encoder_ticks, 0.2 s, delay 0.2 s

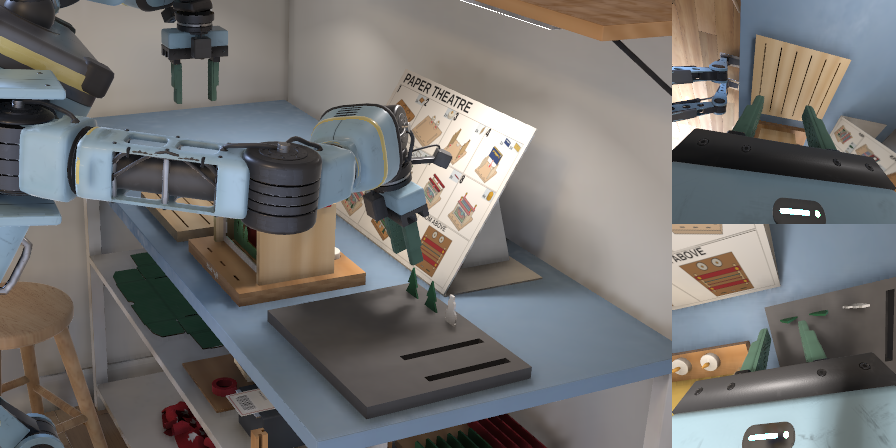R joints 115 35 -87 84 75 -77 44, 643 -205 873, 28 3 -96, 9 -100 0, 40. L joints 147 60 -105 114 106 -94 -34, 449 302 1002, -1 0 -100, 100 6 -1, 55. Torso joints 372. Base. Camera -74 -1633 1535, 36 86 -36, 93 -37 3
3351,2451,1055,3002,2897,1170,2552,40,3725,2735,857,3349,3259,981,1663,55,372,0,0,2048

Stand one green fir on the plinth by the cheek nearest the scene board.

3341,2445,1056,2971,2892,1186,2531,40,3725,2735,857,3349,3259,981,1663,55,372,0,0,2048
